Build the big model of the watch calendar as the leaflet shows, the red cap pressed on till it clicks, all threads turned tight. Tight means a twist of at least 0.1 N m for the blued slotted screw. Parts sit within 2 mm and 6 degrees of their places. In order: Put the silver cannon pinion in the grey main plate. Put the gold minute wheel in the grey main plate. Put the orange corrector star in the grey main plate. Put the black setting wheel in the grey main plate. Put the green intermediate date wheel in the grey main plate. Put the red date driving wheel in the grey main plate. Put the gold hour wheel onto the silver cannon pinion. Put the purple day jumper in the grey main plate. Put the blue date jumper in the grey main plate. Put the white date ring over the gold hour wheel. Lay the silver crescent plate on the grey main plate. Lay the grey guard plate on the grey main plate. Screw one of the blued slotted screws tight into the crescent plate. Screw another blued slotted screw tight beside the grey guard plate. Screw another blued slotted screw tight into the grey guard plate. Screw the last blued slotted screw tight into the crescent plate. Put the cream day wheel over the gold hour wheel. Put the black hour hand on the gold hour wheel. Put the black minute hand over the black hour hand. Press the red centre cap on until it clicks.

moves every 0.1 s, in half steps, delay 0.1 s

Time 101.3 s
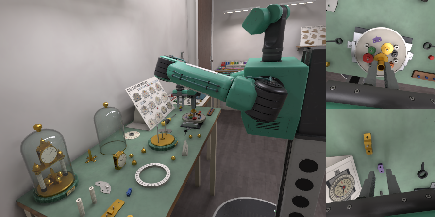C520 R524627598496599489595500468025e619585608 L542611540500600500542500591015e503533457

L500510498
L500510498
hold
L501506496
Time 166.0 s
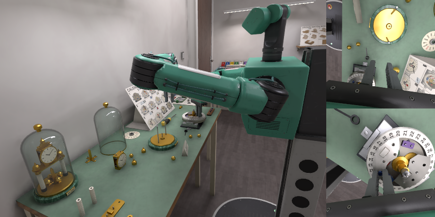C520 R548621531501600500457500590010e602575606 L504583495500600500409500542024e487526403

R500502498
R500504498
hold
hold
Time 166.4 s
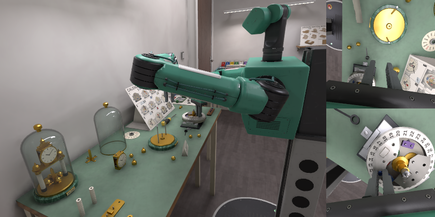C520 R548621531500600500457500590010e602575606 L504583495500600500409500542024e487527404

hold
hold
R500502498
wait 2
R500502498502528500500
R500504498502558500500
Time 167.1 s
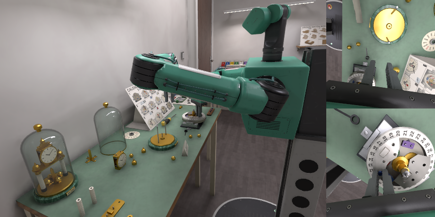C520 R548621531500600500460500591010e602575606 L504583495500600500409500542024e487527403

R500504498500570500500
R500504498500566500510
R500504500500542500503
R502502499
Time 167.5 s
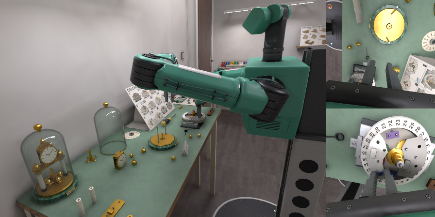C520 R548622530500600500505500600019e602577606 L504583495500600500409500542024e487527403

R515498491
R526496488
R523496499
R507496512
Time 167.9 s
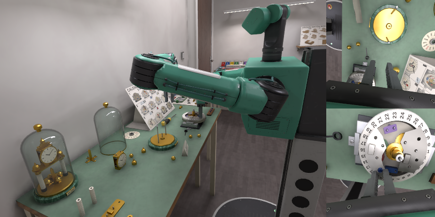C520 R551621530500600500508500600013e602577606 L504583496500600500409500542024e487527403

R475498517
R451498508
R446500495
R472500489503502503500
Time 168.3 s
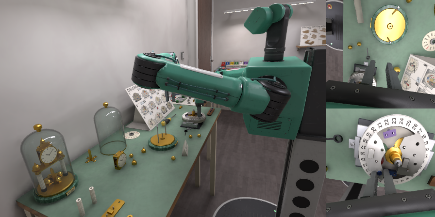C520 R546621531501600499507501600013e602577606 L505583495500600500409500542024e487526403

R524498485
R556496489
R554496499
R520496511
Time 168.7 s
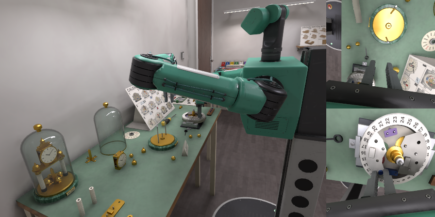C520 R550621530500600501508499600013e601577605 L503583496500600500409500542024e487526404

R473500516
R447502507
R446502495
R472502489
